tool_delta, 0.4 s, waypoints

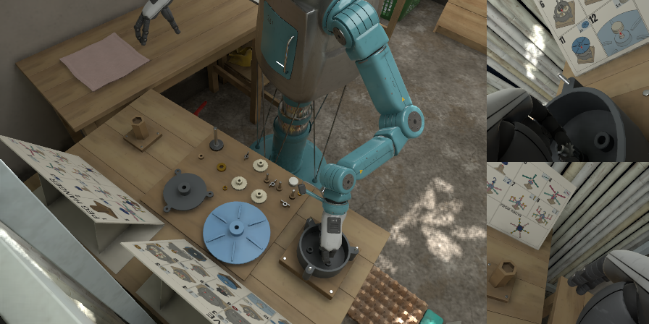R -260 662 974, 0 100 0, -88 0 -47, 96, tips 15 -12 123, 21 106 124, 4 106 125. L 229 917 360, 2 100 -6, 4 6 100, 4, tips 18 -32 107, 18 -59 108, 6 -44 63. Camera 973, 1 81 58, 100 -1 0

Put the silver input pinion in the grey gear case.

R500500500500500500500 L499500487500500500496t500496498i501506497m500500500
